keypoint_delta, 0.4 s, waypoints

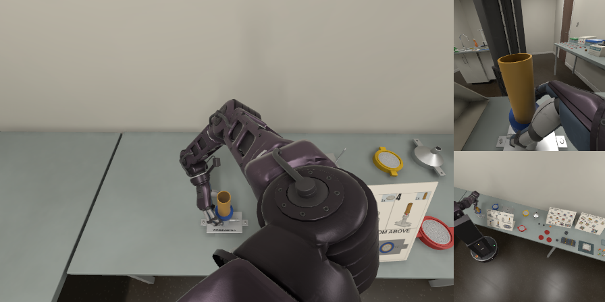R -12 675 267, 68 70 -21, -30 1 -95, 70, tips 13 -2 105, 20 80 105, 5 81 105, -8 34 56, -18 32 50. Base. Head -52 53. Camera 1641, 0 80 60, 100 0 0

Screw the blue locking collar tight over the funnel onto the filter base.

R500500500497501490503500508t500505500i500496500m500495500r500500500l500500499 B500500500
